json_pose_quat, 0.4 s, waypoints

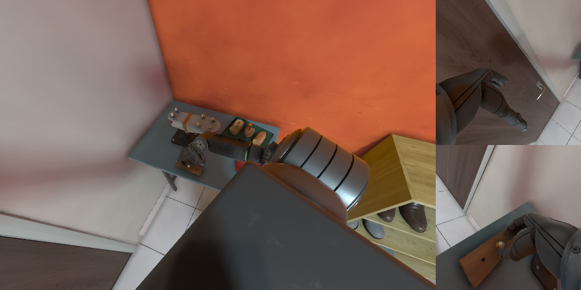R 473 -266 805, -1 0 -100, 80 61 -1, 27, tips 12 20 105, 20 59 105, 5 59 105, -8 34 55, -18 33 50. L 367 435 1552, 0 0 -100, -100 0 0, 81, tips 13 10 103, 18 -89 104, 3 -89 105, -11 -90 102, -24 -88 86. Base. Head -50 54. Camera 100 -55 1523, 38 -45 -81, -76 -65 0
{"right": {"position": [0.473, -0.266, 0.805], "rotation": [0.002, -0.444, -0.896, 0.002], "gripper": 0.027, "thumb": [0.012, 0.020, 0.105], "index": [0.020, 0.059, 0.105], "middle": [0.005, 0.059, 0.105], "ring": [-0.008, 0.034, 0.055], "little": [-0.018, 0.033, 0.050]}, "left": {"position": [0.367, 0.435, 1.552], "rotation": [0.001, 0.707, -0.707, -0.001], "gripper": 0.081, "thumb": [0.013, 0.010, 0.103], "index": [0.018, -0.089, 0.104], "middle": [0.003, -0.089, 0.105], "ring": [-0.011, -0.090, 0.102], "little": [-0.024, -0.088, 0.086]}, "base": [0.000, 0.000, 0.000], "head": [-0.864, 0.946]}

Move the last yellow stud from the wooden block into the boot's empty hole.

{"right": {"position": [0.473, -0.266, 0.790], "thumb": [0.012, 0.019, 0.105], "index": [0.019, 0.058, 0.105], "ring": [-0.008, 0.034, 0.054], "little": [-0.017, 0.033, 0.050]}}
